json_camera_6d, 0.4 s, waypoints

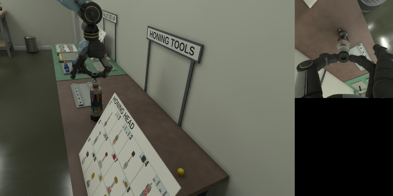R -247 -105 843, -9 81 58, -98 -19 11, 27, tips 0 -27 157, 30 95 176, 0 24 161, -30 94 176. Camera 580, 9 -87 -48
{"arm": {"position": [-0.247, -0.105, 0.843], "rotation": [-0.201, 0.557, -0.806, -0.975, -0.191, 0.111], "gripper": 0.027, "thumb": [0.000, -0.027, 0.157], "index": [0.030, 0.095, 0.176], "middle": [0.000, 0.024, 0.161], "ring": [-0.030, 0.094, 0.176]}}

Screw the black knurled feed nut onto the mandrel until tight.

{"arm": {"position": [-0.247, -0.103, 0.845], "rotation": [-0.200, 0.558, -0.806, -0.975, -0.190, 0.110], "gripper": 0.012, "thumb": [0.000, -0.020, 0.154], "index": [0.030, 0.095, 0.177], "middle": [0.000, 0.012, 0.156], "ring": [-0.030, 0.095, 0.176]}}
